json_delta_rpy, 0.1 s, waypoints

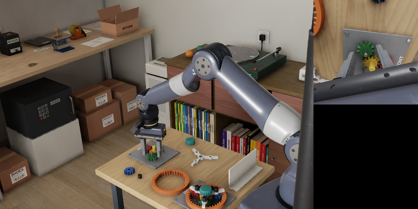R 619 192 834, 0 0 -100, 77 64 0, 48. Base. Camera -570 826 1670, 79 -44 -43, -52 -85 -7

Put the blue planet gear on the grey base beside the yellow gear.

{"arm": {"position": {"x": -2.4, "y": 16.0, "z": 35.7}, "rotation": {"roll": -0.1, "pitch": 0.1, "yaw": -5.7}, "grip": 0.53}, "base": {"forward": 0.3, "left": 0.1, "turn_left": 0.1}}
